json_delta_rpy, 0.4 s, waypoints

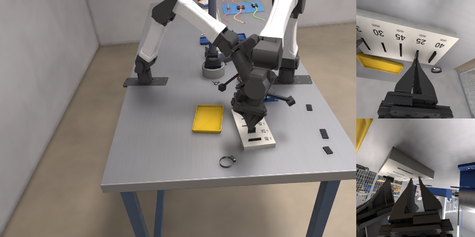R 299 152 36, 56 43 -71, -80 49 -34, 16. L 420 149 46, 8 -39 -92, 98 21 0, 3. Camera 1197 98 695, -77 -18 -61, -15 98 -11

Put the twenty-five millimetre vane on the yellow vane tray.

{"right": {"position": {"x": 0.0, "y": -0.1, "z": 0.1}, "rotation": {"roll": 0.0, "pitch": -0.1, "yaw": 0.0}}, "left": {"position": {"x": -15.7, "y": -32.6, "z": 20.6}, "rotation": {"roll": -0.1, "pitch": 0.0, "yaw": -7.2}, "grip": 0.00}}
